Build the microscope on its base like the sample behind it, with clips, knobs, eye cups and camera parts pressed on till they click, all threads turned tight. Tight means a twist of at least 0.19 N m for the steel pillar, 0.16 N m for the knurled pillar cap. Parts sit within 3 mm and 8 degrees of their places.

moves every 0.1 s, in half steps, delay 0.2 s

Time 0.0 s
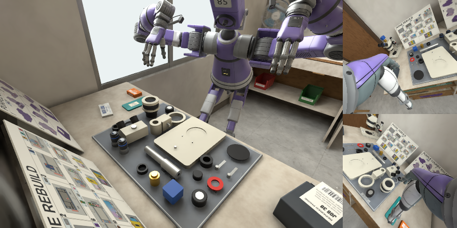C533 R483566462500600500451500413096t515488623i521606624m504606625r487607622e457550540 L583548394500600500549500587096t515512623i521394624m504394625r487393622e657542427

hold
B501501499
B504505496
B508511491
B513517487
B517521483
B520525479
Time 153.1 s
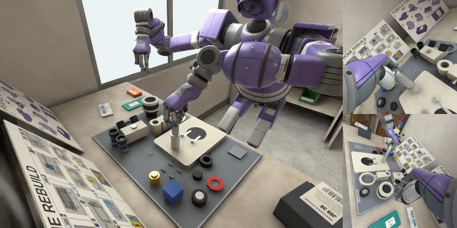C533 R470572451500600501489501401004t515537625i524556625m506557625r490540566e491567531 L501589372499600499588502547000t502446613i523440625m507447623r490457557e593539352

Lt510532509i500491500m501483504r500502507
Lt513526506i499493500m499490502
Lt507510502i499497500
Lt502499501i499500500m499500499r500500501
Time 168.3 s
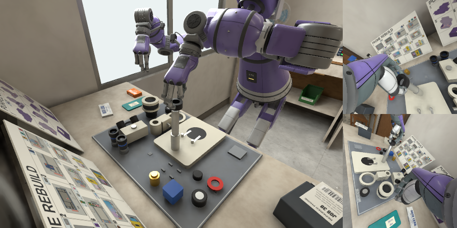C533 R470572452500600501489500401004t515537625i524556625m506557625r490540566e491567531 L500570374501600500553500585035t515479624i524430625m506429625r490458556e581527360

hold
L500502500
L500506500501500498500
L500510500501500496500
L500512500
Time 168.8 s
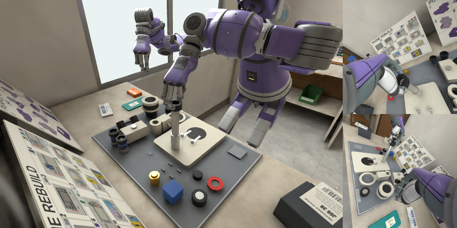C533 R470572452500600500489500401004t515537625i524556625m506557625r490540566e491567531 L500571374501600500553500585035t515479624i524430625m506429625r490458556e581527360

L500512500
L500512500
L500508500
hold
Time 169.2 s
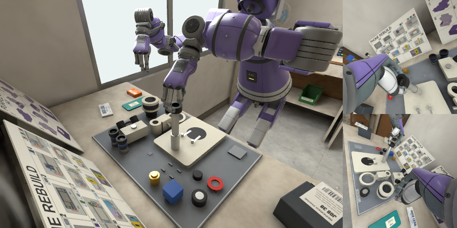C533 R470572452500600500489500401004t515537625i524556625m506557625r490540566e491567531 L501574374502600501553498585035t515479624i524430625m506429625r490458556e580529360

hold
L500514500
L500530500
L500548500t502483496m499509497r500499500e500520496
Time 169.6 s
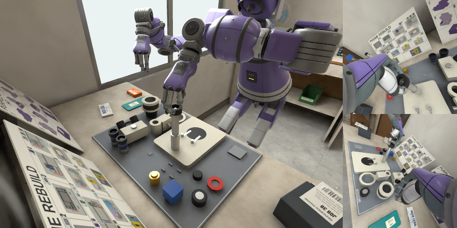C533 R470572452500600500489500401004t515537625i524556625m506557625r490540566e491567531 L500575374502600501553498585035t515479624i524430625m506429625r490458556e580530360

L501560498e500526496
L500560500e500528496
L500554500e496526499
L500540500e498516499
